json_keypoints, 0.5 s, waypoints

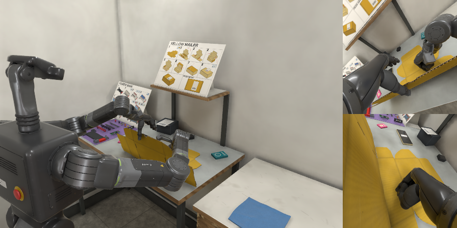R 590 -136 15, -23 15 -96, 76 64 -8, 0, tips 21 44 80, 18 45 123, 6 44 75, -10 40 66, -22 38 60. L 537 -58 198, 14 -2 -99, -97 17 -15, 94, tips 16 4 125, 21 -105 124, 4 -106 125, -13 -107 122, -27 -101 104. Base. Camera -376 -771 720, 80 50 -34, 53 -85 0
{"right": {"points": [617.9, -153.7, 130.0, 582.8, -142.3, 15.3, 598.0, -129.4, 13.7], "thumb": [21.1, 44.1, 80.5], "index": [17.7, 44.9, 123.3], "middle": [5.9, 44.0, 74.8], "ring": [-10.3, 39.7, 66.2], "little": [-22.0, 38.5, 59.8]}, "left": {"points": [519.3, -55.3, 317.1, 480.9, -48.1, 190.0, 592.3, -67.9, 206.8], "thumb": [16.1, 3.7, 125.3], "index": [21.0, -105.4, 124.3], "middle": [3.7, -106.1, 125.1], "ring": [-12.8, -106.9, 121.8], "little": [-27.2, -101.2, 103.9]}, "base": [0.0, 0.0, 0.000]}

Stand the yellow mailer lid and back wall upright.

{"right": {"points": [614.5, -154.0, 111.9, 577.6, -144.1, -2.3, 592.8, -131.2, -4.3], "thumb": [21.4, 45.4, 80.9], "index": [13.7, 68.5, 128.4], "ring": [-10.3, 39.7, 66.1], "little": [-21.4, 38.6, 60.7]}, "left": {"points": [447.7, -41.5, 283.3, 422.2, -37.0, 152.6, 532.7, -56.6, 181.8], "thumb": [16.2, 9.9, 123.3], "index": [21.2, -104.9, 124.7], "middle": [3.7, -106.4, 125.4], "ring": [-12.9, -107.0, 121.7], "little": [-27.7, -103.6, 102.4]}, "base": [-0.8, 0.3, 0.000]}
